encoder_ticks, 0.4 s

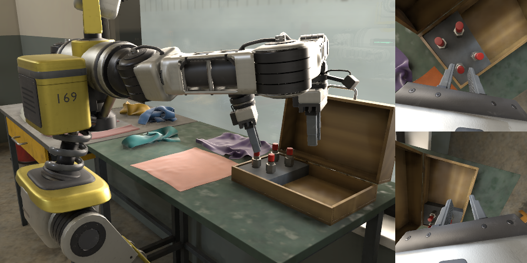R joints 113 76 -109 107 -89 93 -86, 400 -396 940, 4 -8 -100, -90 -44 0, 39. L joints 83 -13 -90 72 73 -75 37, 419 -197 865, 20 -23 -95, -76 -65 0, 32. Torso joints 352. Base. Camera -343 -896 1207, 59 76 -28, 78 -62 -1
3335,2916,813,3270,1037,3105,1070,39,2993,1903,1021,2871,2874,1198,2474,32,352,0,0,2048

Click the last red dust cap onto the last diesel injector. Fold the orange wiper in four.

3336,2917,805,3270,1035,3098,1071,39,2990,1903,1017,2869,2872,1202,2474,32,400,0,0,2048
